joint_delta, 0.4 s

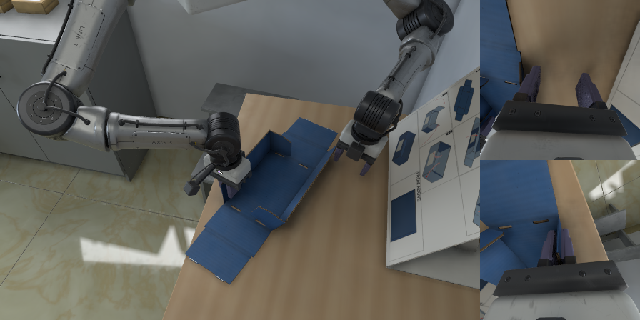R joints 46 48 -80 115 52 -79 -51, 395 -205 36, 4 2 -100, -88 -47 -5, 8. L joints 50 29 -77 95 61 -86 1, 460 103 33, -9 -5 -99, 87 47 -10, 62. Torso joints 425. Camera 869 -386 733, -59 26 -76, 44 90 -4

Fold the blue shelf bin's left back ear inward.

R498499498497500502499492 L479480486566468476580500
